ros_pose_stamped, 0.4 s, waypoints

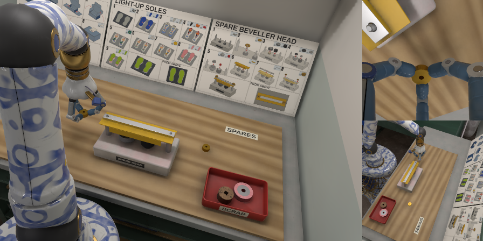R 426 140 111, 1 1 -100, -46 89 1, 20, tips 0 -20 132, 15 8 132, -15 8 132. Base. Camera -146 -237 721, 73 10 -67, 25 -96 13
pose: {position: {x: 0.4258, y: 0.1397, z: 0.1107}, orientation: {x: -0.236, y: 0.972, z: 0.004, w: 0.004}}
gripper: {position: 0.0199}
thumb: {thumb_x: 0.0000, thumb_y: -0.0196, thumb_z: 0.1316}
index: {index_x: 0.0153, index_y: 0.0081, index_z: 0.1316}
middle: {middle_x: -0.0149, middle_y: 0.0081, middle_z: 0.1316}
base: {forward: 0.0000, left: 0.0000, turn_left: 0.000}

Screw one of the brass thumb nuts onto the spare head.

pose: {position: {x: 0.4265, y: 0.0821, z: 0.1576}, orientation: {x: -0.551, y: 0.835, z: 0.003, w: 0.002}}
gripper: {position: 0.0049}
thumb: {thumb_x: 0.0000, thumb_y: -0.0136, thumb_z: 0.1285}
index: {index_x: 0.0073, index_y: 0.0041, index_z: 0.1266}
middle: {middle_x: -0.0079, middle_y: 0.0031, middle_z: 0.1266}
base: {forward: 0.0000, left: 0.0001, turn_left: 0.000}
